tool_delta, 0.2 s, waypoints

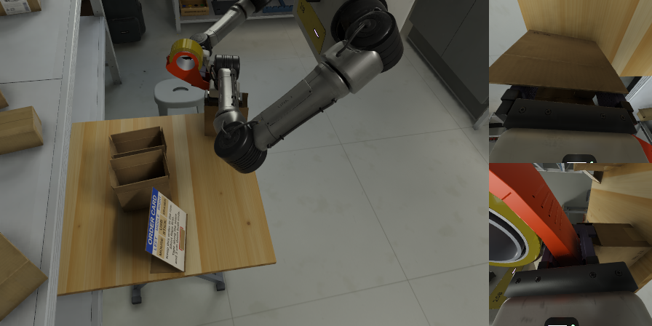R -97 806 947, 3 3 -100, -23 97 2, 30. L -11 860 869, -5 100 0, -100 -5 -1, 94. Base. Camera 1079, 6 80 60, 100 -7 0

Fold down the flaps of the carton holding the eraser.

R499507514500500500470 L499500500500500500501 B500499500
